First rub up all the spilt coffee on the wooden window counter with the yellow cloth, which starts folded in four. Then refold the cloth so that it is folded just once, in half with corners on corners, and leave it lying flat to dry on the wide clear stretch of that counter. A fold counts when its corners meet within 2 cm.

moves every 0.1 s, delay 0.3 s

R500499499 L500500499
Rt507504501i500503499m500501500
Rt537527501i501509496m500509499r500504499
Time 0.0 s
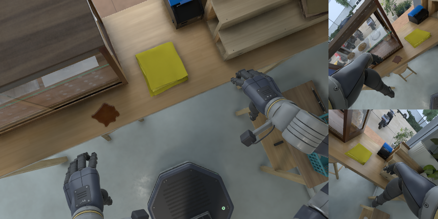C584 R553689279500600500461500592096t515488623i521606624m504606625r487607622l472604602e631675241 L459672227500600500539500408096t515512623i521394624m504394625r487393622l472396602e414665170

Rt558557487i503525486m500522495r499513495l497504497 L500499498
Rt551582467i505530479m500539482r497528485l494509493
Rt511588453i505530475m500536479r495531480l490516486
Rt486562463i503516485l491516485
Rt480532480i501508491m501509491r498512489l493513486
Rt487512493l497505493
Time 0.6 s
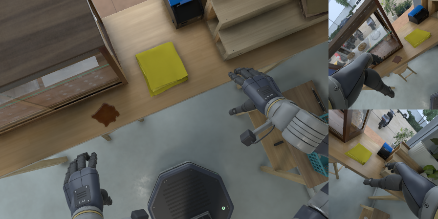C584 R553689279500600500461500592065t579554604i525631610m504638615r486627613l468608600e631675241 L459672227500600500539500408096t515512623i521394624m504394625r487393622l472396602e414665170

Rt493505497i500503497
R498503500501499501500t495503499l499502497
R494507502502497502500
R485517507504493503500i500501499
R476528513506488505500i500501499
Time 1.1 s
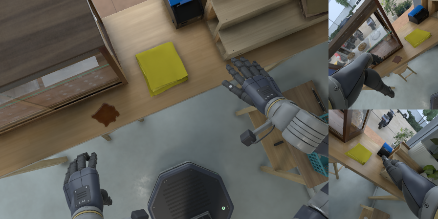C584 R553689279500600500461500592029t557603575i526641600m505653602r483645598l461620589e631676241 L459672226500600500539500408096t515512623i521394624m504394625r487393622l472396602e414665170

R470534516507486507500
R469536517508486508500i500501498e492538497
R469536517508485507500e493537495
R469536517508485507500e489537495
R469536517508485508500i500500499e487536494
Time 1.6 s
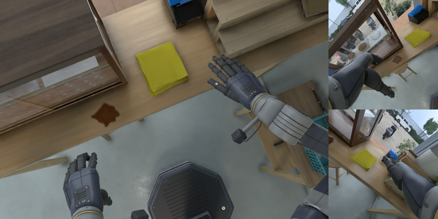C584 R541702286490599508445488583029t555604575i526643598m505653602r483645598l461620588e628692241 L459672227500600500539500408096t515512623i521394624m504394625r487393622l472396602e414665170

R469537517509485508500i500500499e486533494
R469537518509485508500e484529495
R469537518508485508500i500501499e482524498
R470536518508486508500i501504495
R471536518508487507500
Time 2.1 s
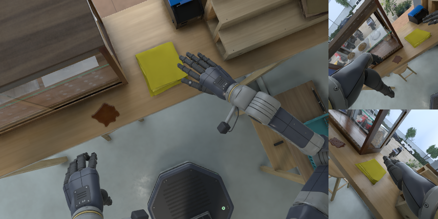C584 R521724298471594518426467558027t555604575i526639602m505653602r483645598l461620588e621710239 L459672226500600500539500408096t515512623i521394624m504394625r487393622l472396602e414665170

R474535516506491505500
R478534513503496503500
R485527509501498502500i500503496
R491517505
R496508502
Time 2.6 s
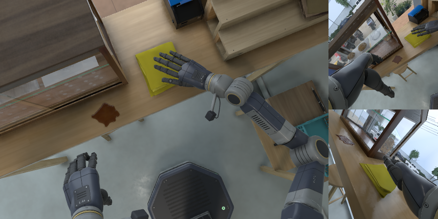C584 R507742306459589520420454539028t555604575i526640601m505653602r483645598l460620588e608719240 L459672227500600500539500408096t515512623i521394624m504394625r487393622l472396602e414665170

hold
hold
hold
hold
hold
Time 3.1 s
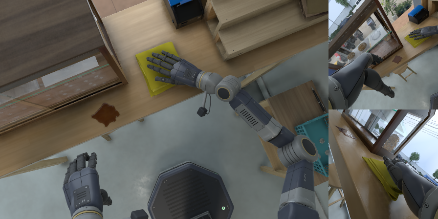C584 R503749308457588520420453537028t555604575i526640601m505653602r483645598l460620588e605722239 L459672226500600500539500408096t515512623i521394624m504394625r487393622l472396602e414665170

R501498498
hold
hold
R500499499
R501504499
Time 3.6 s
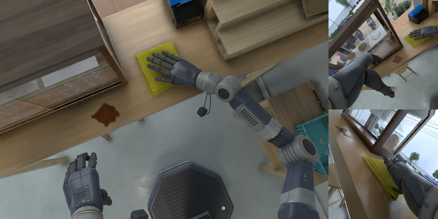C584 R503749308457588520420453538028t555604575i526640601m505653602r483645598l460620588e605722239 L459672227500600500539500408096t515512623i521394624m504394625r487393622l472396602e414665170

R502512500
R503518500
R503519499500501500500
R502514499
R502509498i500503496
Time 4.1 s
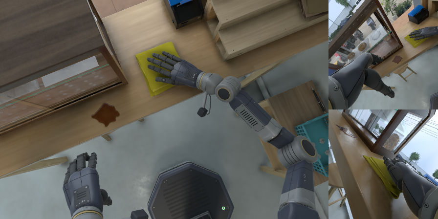C584 R504754309457588520420453538028t555604575i526640601m505653602r483645598l460621588e604724238 L459672226500600500539500408096t515512623i521394624m504394625r487393622l472396602e414665170

R502507496i500501499l499502497
R502505493i500501498l499503496
R503505484i501501498l499503496
R505505473t502499501i501501496m500500501r500499500l500503495
R505505467t503499501i501501497l500502496
